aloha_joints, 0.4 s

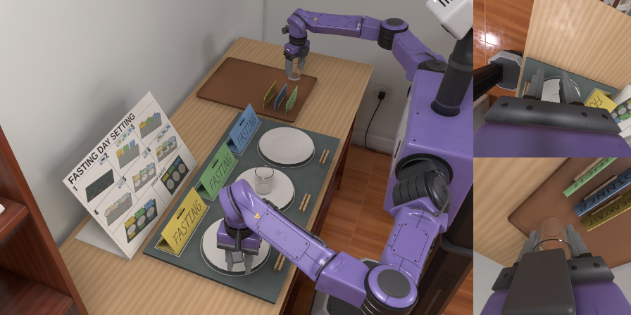R joints 88 67 88 67 59 103 -1, 545 -531 91, 0 0 -100, 51 86 0, 57. L joints 132 85 53 110 -48 -121 -19, 426 448 164, -4 10 -99, 99 11 -3, 32. Torso joints 716. Base. Camera 228 1014 1094, 25 -68 -69, -94 -34 0
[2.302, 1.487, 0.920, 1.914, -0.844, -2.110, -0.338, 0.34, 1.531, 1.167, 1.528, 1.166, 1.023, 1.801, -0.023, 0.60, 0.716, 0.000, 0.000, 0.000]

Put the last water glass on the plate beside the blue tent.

[2.302, 1.488, 0.920, 1.914, -0.844, -2.109, -0.338, 0.34, 1.561, 1.169, 1.521, 1.172, 1.008, 1.836, -0.038, 0.50, 0.716, 0.000, 0.000, 0.000]
